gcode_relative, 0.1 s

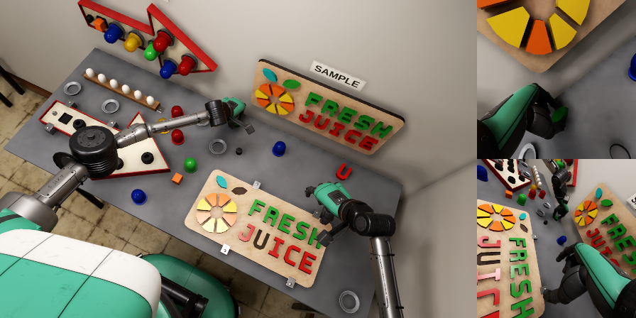R 478 -291 143, 0 0 -100, 64 77 0, 44, tips 15 6 125, 15 87 126, 7 43 74, -10 40 66, -21 39 60. L 688 48 18, 3 0 -100, -100 5 -3, 11, tips 15 -28 124, 15 -64 125, 6 -43 72, -10 -40 63, -21 -39 58. Base. Camera 158 -150 960, 39 12 -91, 43 -90 7

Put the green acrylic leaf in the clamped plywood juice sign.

T1 G91 G1 X0.0 Y0.0 Z0.0 A0.0 B0.0 C0.0 S43.8
T2 G91 G1 X0.0 Y0.1 Z7.9 A0.0 B0.0 C0.0 S0.0
T2 M100 (middle) 0.0 0.3 -1.1
T2 M100 (ring) 0.0 0.0 -1.2
T2 M100 (little) 0.5 -0.8 -1.8
